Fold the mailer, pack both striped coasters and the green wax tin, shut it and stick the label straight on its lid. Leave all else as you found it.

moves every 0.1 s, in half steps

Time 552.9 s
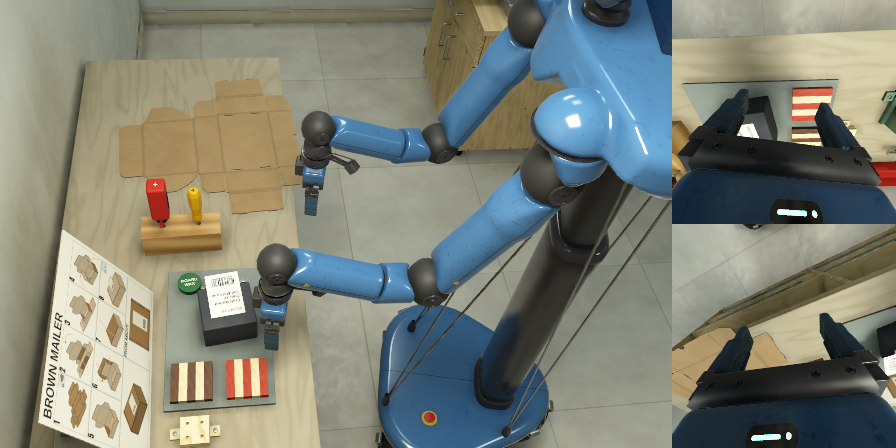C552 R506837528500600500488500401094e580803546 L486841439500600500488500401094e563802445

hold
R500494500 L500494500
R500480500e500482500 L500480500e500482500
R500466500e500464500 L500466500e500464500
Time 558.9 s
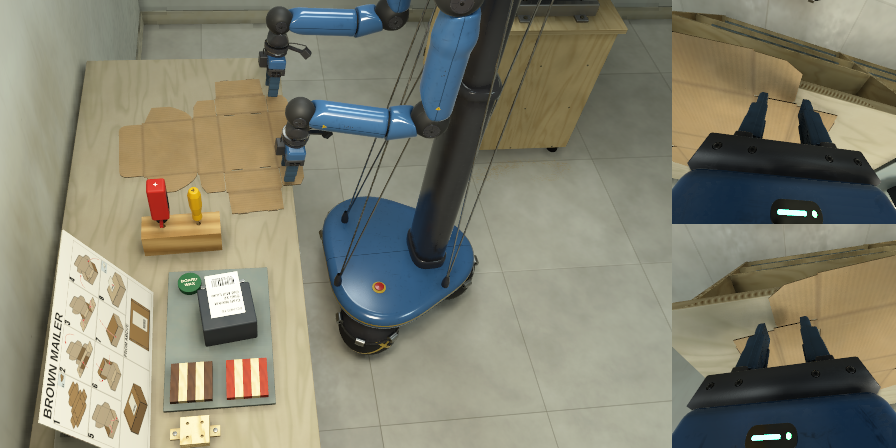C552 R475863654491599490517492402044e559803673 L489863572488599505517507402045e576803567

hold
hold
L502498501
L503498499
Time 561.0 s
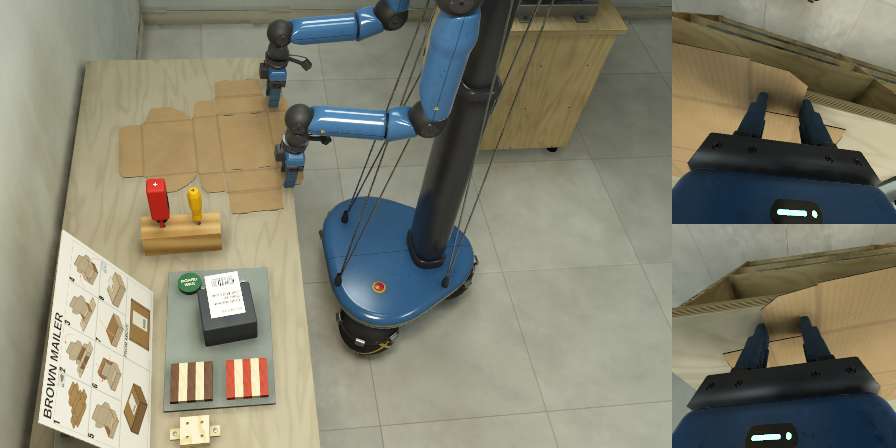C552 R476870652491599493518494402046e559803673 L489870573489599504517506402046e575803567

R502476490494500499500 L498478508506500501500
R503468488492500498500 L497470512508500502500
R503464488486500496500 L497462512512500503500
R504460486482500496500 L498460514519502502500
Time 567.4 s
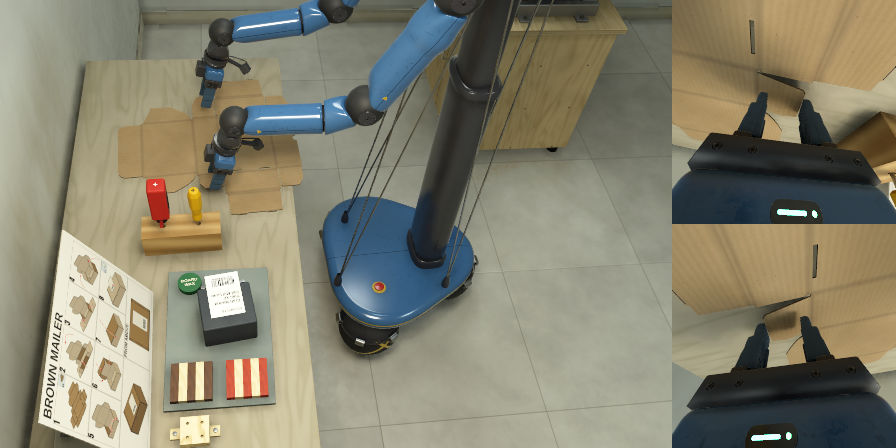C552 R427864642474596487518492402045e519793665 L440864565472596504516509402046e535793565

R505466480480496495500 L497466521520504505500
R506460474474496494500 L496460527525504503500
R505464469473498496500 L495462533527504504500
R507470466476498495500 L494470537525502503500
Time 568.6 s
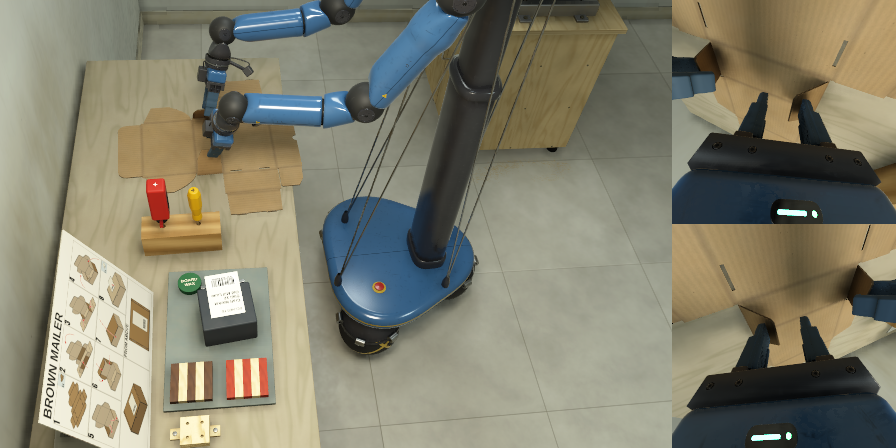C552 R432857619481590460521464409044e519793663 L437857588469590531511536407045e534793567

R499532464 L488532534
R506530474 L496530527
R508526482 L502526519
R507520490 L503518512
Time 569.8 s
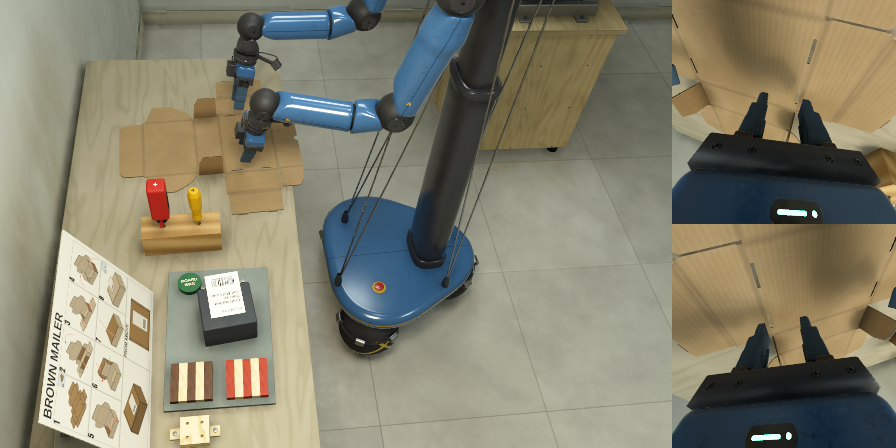C552 R454857633483595474519477405044e538800668 L462857582476595519514523404045e554800568

R573524574520500496500 L595524454484498488500
R571524575520502496500 L592524455485500489500
R570522573518502495500 L588520458485500491500
R561516559513500495500 L576516465488500492500
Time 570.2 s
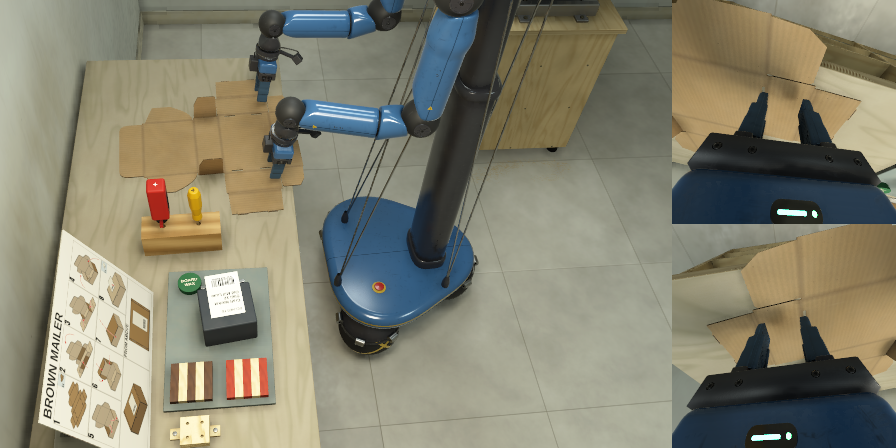C552 R469862648486598486518489402044e554803672 L482862573483598508516511402045e571803567

R546512544511500496500 L558512474492500494500
R522506524 L531506486
R506504507503500499500 L507502494496500498500
hold
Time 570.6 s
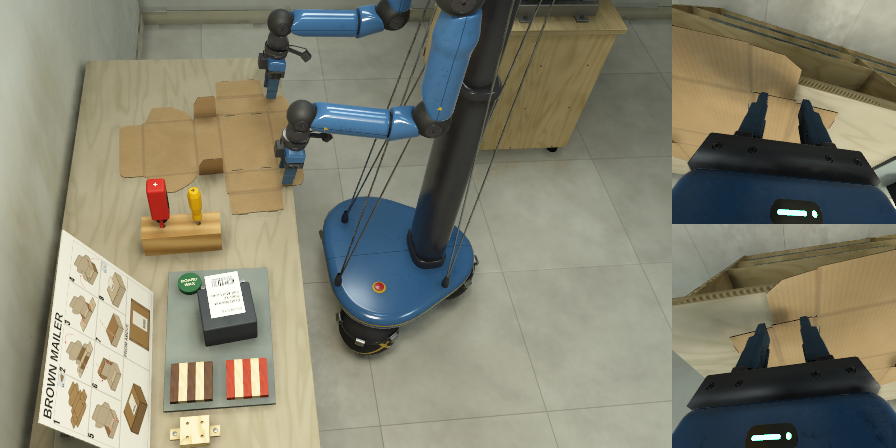C552 R474863653488599490518492402044e560803673 L488863570485599505516507402045e577803567

hold
R500518500 L502522501
R503536499 L505540503
R504534500 L505536503
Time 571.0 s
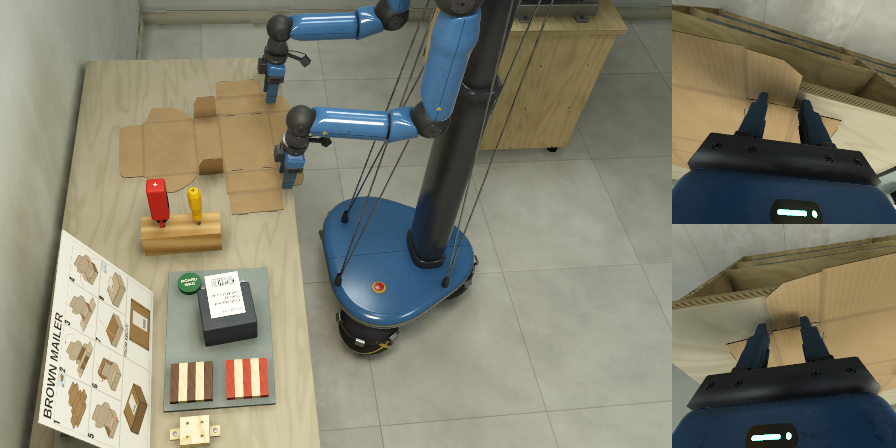C552 R474869653488599490518493402044e559803673 L488869570485599505516507402045e577803567

R503524499 L501524503
R502512490 L498512510
R502504481 L496508518
R501504483 L495506520503500499500
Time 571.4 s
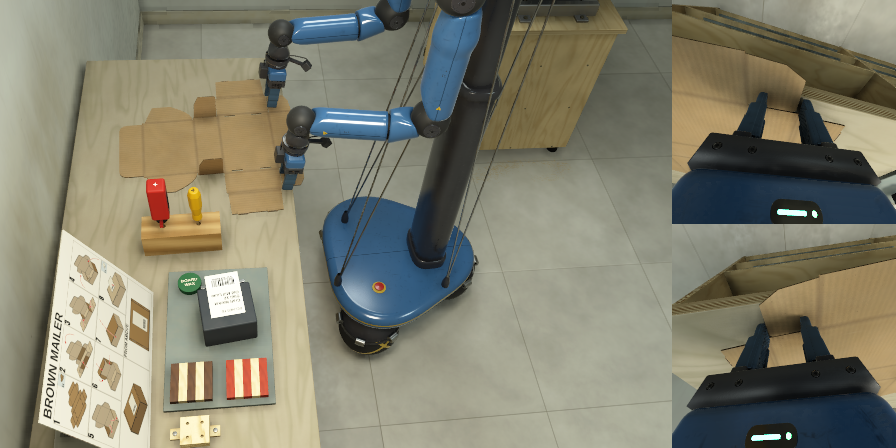C552 R475870651487599491518494402045e559803673 L488870572485599503516506401045e576803567

R499504488 L497506516
R499502493
hold
hold
R499496493 L496498509
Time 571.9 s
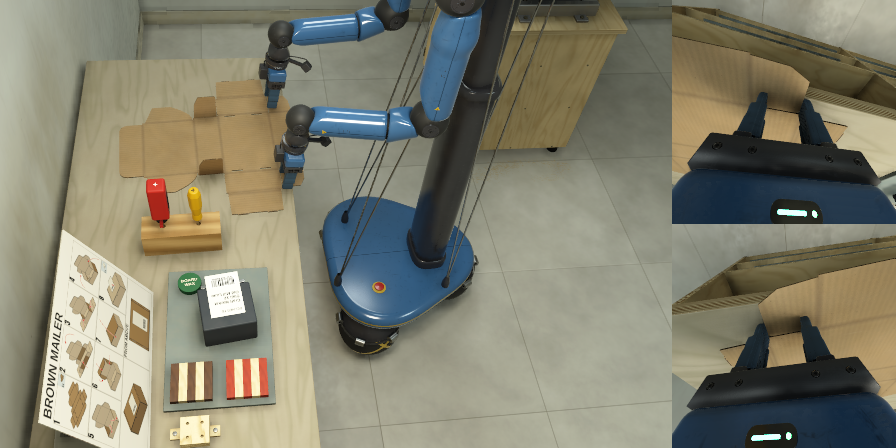C552 R475870651487599492518494402045e559803673 L488870572486599503516505401046e576803567

R499488493 L497490507506500501500
R499478493494500499500 L496478509508500502500
R502472490492500498500 L499472513508500502500
R504480491 L499480511
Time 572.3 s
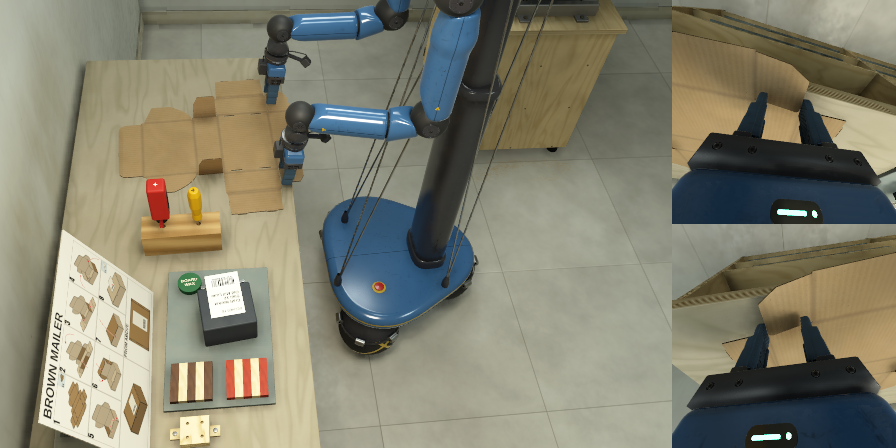C552 R474866650488599490518492402046e559803673 L488866573485599506516508402046e576803567

hold
hold
hold
R501482487487500499500 L496482514513500501500
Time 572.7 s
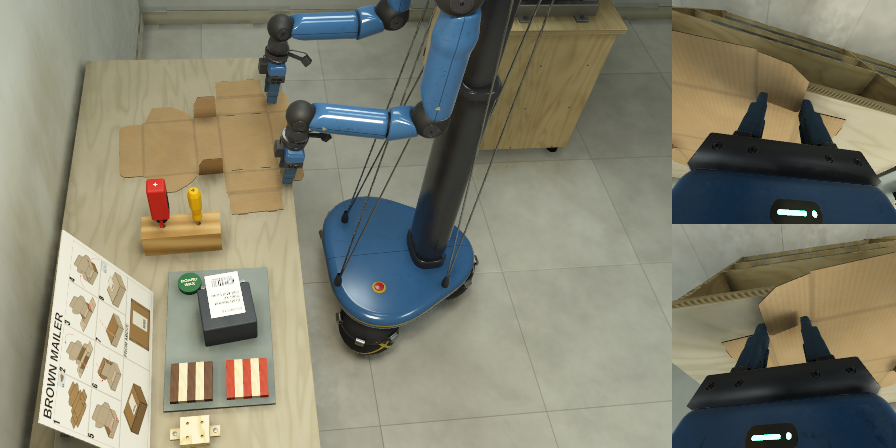C552 R474866650488599490518492402045e559803673 L488866573486599506516508402046e576803567

R503464479479500497500 L495464520521500503500
R506460472474498494500 L494458526526502506500
R506464468472498494500 L494462532529502505500
R506470463474498494500 L494468537527500504500
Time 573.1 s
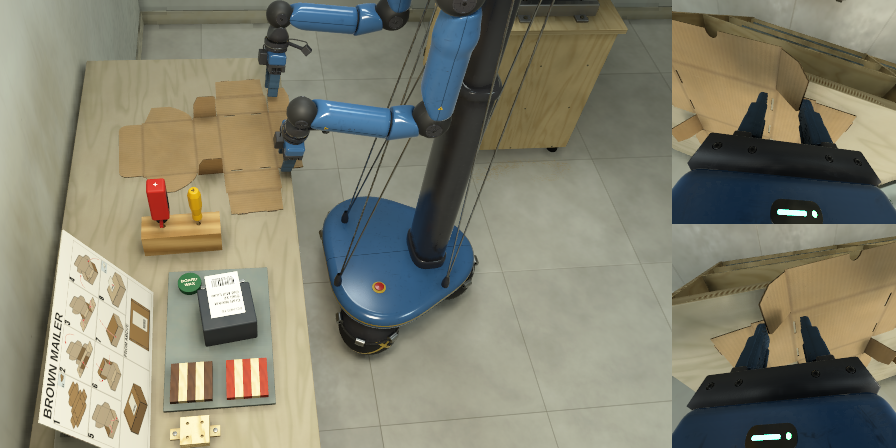C552 R475856645491596472518474405045e559803673 L487856578483596523515526405045e577803567

R508476460478500496500 L492476540522500504500
R509486458482500496500 L493486543519502502500
R509494458486498496500 L492494545514502502500
R508506455 L490506549
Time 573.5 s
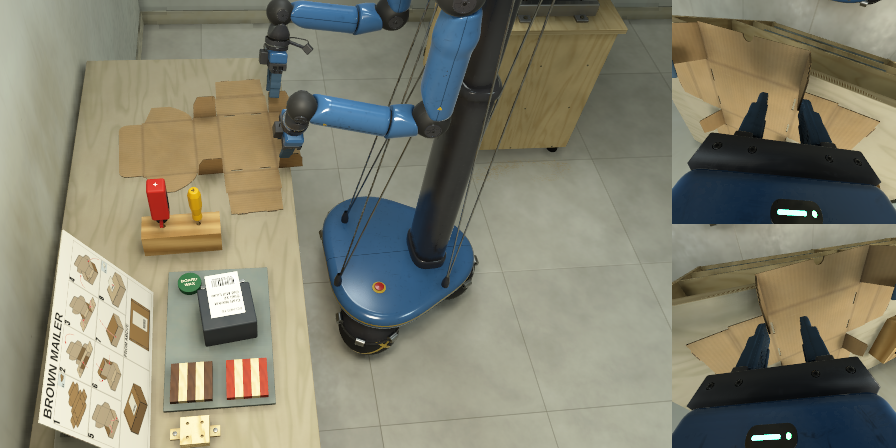C552 R477851637493593463519465408044e559803673 L486851586481592533513536408044e576803567

R509518453 L490518550
R509530453496502498500 L491534547
R507544457 L491546542
R503546460 L490550540
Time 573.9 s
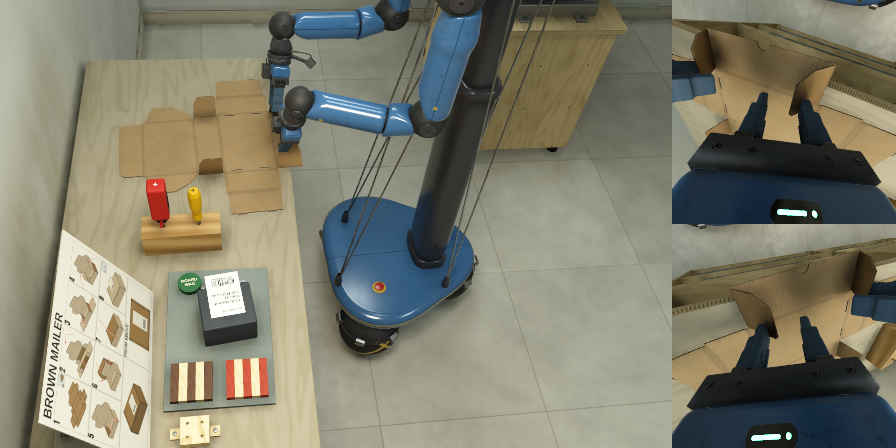C552 R479857627494592462518463409044e559803673 L484858596482592534514536408045e574803567

R502530463 L490530535
R506530472 L496528527
R508528482 L500526520
R507520490 L501520512
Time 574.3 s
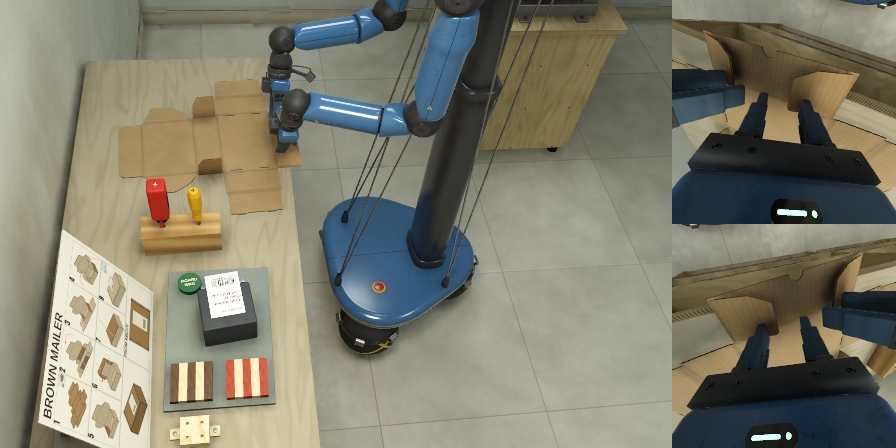C552 R479863622494592461518463409044e558803673 L483863601481592534513537408045e572803567

R499508497 L499508502
R479476517502500501500 L488476479500500500500
R460450539504500500500 L475450451496500498500
R439460560511500501500 L461462424488498497500
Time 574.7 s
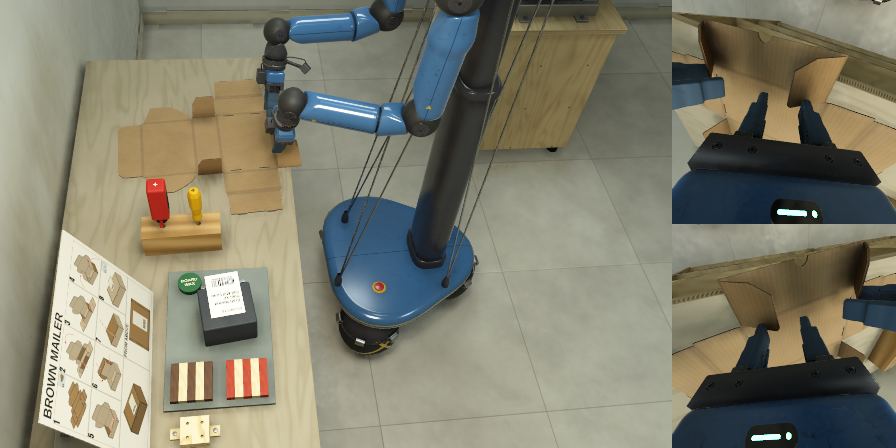C552 R474858627493593464518465408044e555803672 L479858594482593532514535407045e571803567

R425486575518500504500 L455488404481498498500
R428506592522502506500 L464508388479498497500
R437518605522502504516 L477518379478498496516
R444522611522502504500 L485522376478500496500
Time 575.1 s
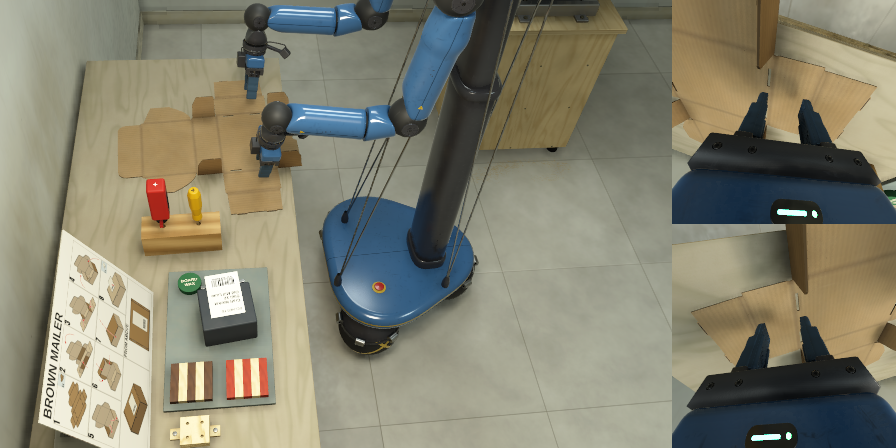C552 R458860648490597478518480404044e545802671 L472860569484597517516520403045e562802566

R447522608522502504500 L487522381478500496500
R455518591520502505500 L488518399479498497500
R465514570514500502500 L492514423485498499500
R480508539508500502500 L496508456491500500500
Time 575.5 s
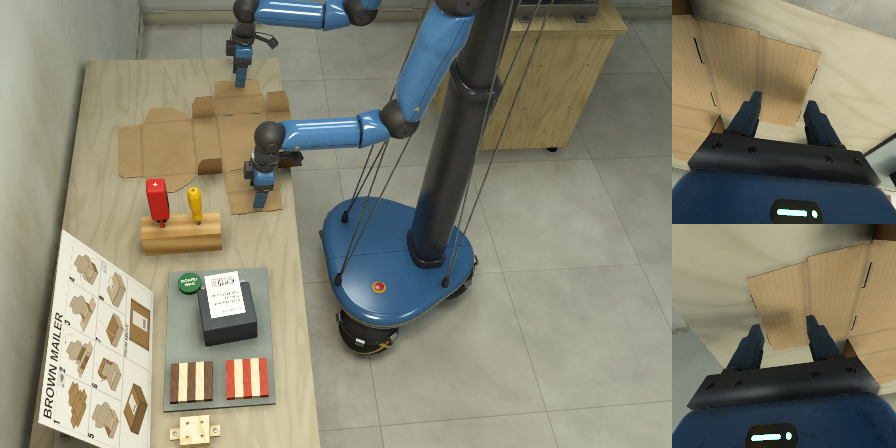C552 R449863666488599490517492402060e537800673 L470864550485599505517508402061e557801563

R494502513
L501500498
hold
hold
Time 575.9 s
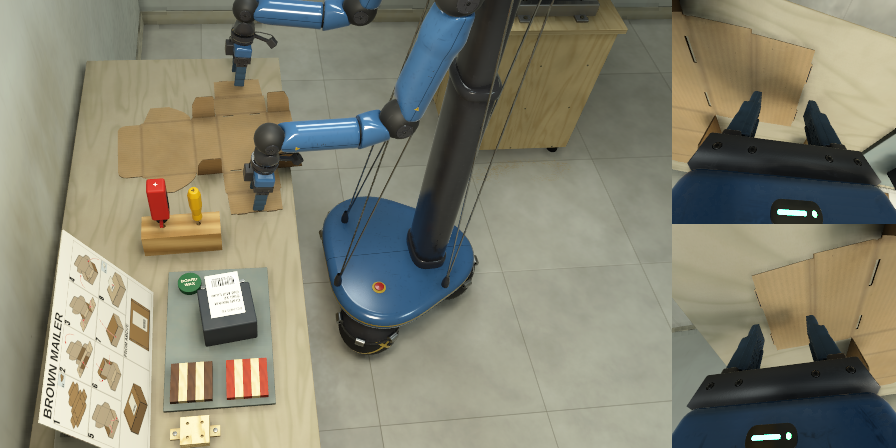C552 R449863667487599491517493402060e536800673 L470864549485599504516507402061e557801563

hold
hold
R496520500 L496518500500498500500
R493540501 L495534502
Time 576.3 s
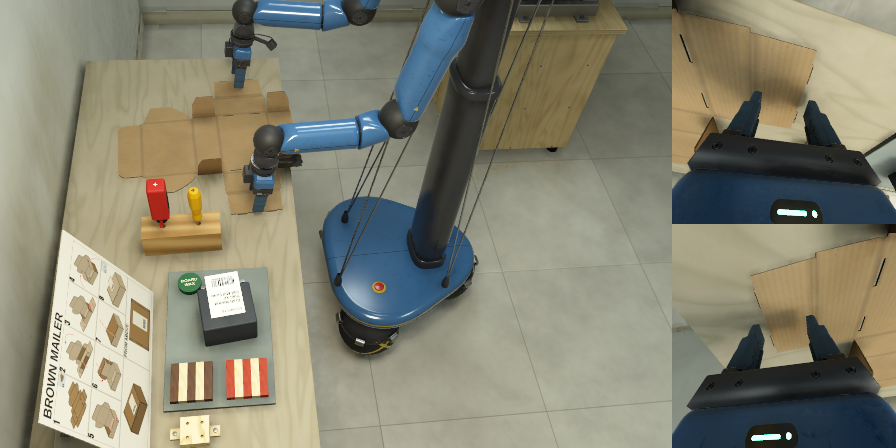C552 R449866667488599491517493402060e536800673 L469867549485599504517507402061e556801563

R495536502502498501500 L497532501
R498524499 L499524502
R502512490500500500500 L498512510
R504506482 L498506519
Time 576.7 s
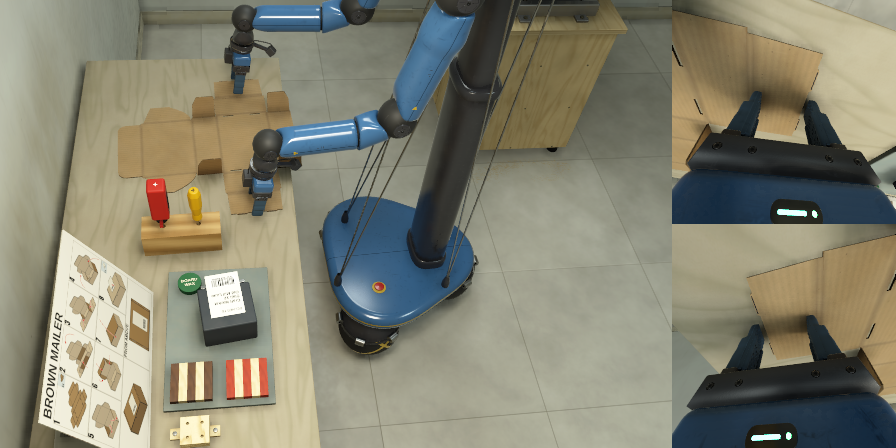C552 R448870666487599492518495402061e534799673 L469870550485599504517506402061e555800563

R505506480 L498506519
R502504486 L498504514
L498504510503500499500
L498504510
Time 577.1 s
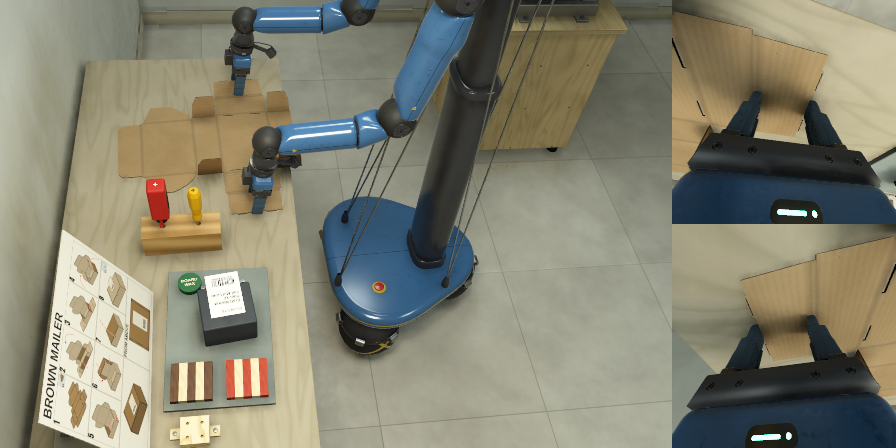C552 R449870665487599493518496402062e535799672 L469870551486599502518505402062e555800563

hold
hold
R501496489 L498496510
R501488489 L498488510
R503478488494500499500 L499478511506500501500
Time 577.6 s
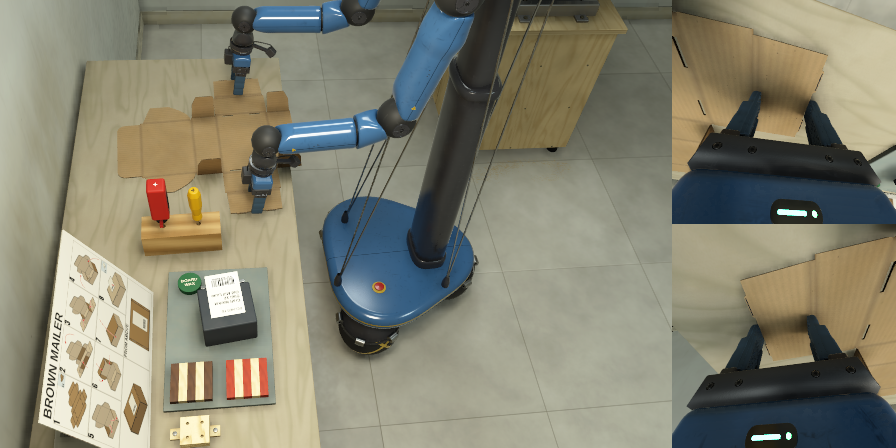C552 R448869665487599493518496402062e535800672 L468869551486599502518504402062e555800563

R505470485492500498500 L499470515508500502500
R507464481488500497500 L500462520510502502500
R507460475486500498500 L497460525514502502500
R508462468484498497500 L495462531519500502500
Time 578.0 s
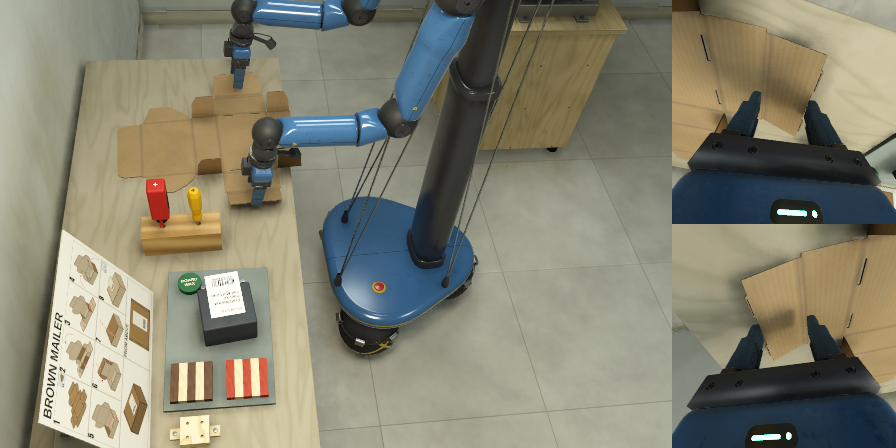C552 R449861663488599489518491402062e536800672 L468861553485599507517509402062e556800563

R508466464482498496500 L494464537519500502500
R508472460482500496500 L494470541516502503500
R510478456484500497500 L493478543514502502500
R510486454488500497500 L492484545513500501500
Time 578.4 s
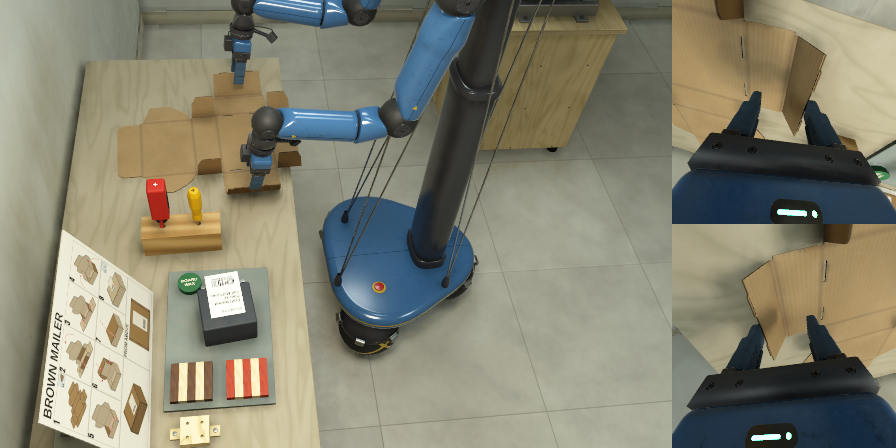C552 R450853656489597479518481404061e536800672 L467853560483597516516519403061e555800563

R509494453490500498500 L491492547510500502500
R510504451496500498500 L490504549504500500500
R510516450503500499500 L492516549498500499500
R510530451506500501500 L490528549494500499500
